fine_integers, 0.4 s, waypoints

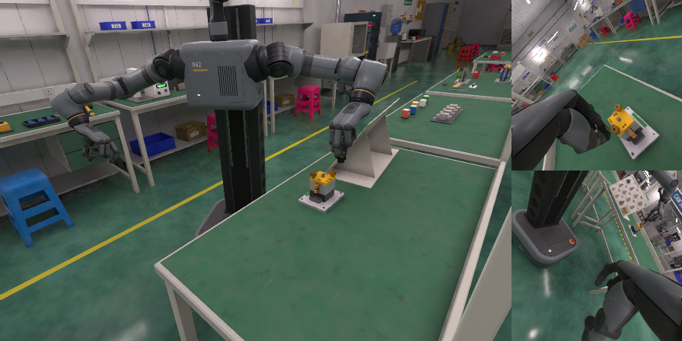R 399 -367 761, 24 -11 -96, -16 98 -15, 36, tips 17 10 114, 27 82 115, 6 44 74, -13 40 67. L 371 460 841, 8 4 -100, -83 55 -4, 6, tips 16 -34 124, 24 -57 126, 6 -58 124, -14 -43 56. Base. Camera 1133 427 1163, -85 -25 -46, -25 97 -5
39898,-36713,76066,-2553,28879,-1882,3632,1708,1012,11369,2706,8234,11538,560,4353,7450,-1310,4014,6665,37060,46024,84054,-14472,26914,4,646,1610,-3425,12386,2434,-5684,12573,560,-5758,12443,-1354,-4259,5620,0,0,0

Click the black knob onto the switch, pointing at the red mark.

39898,-36700,76068,-2552,28879,-1881,3593,1723,1061,11394,2688,8204,11508,560,4354,7460,-1311,4013,6675,38434,42075,81647,-16979,26171,-716,0,2074,-5719,11578,2335,-4335,12047,560,-4840,11967,-1350,-4312,5627,1,1,-1
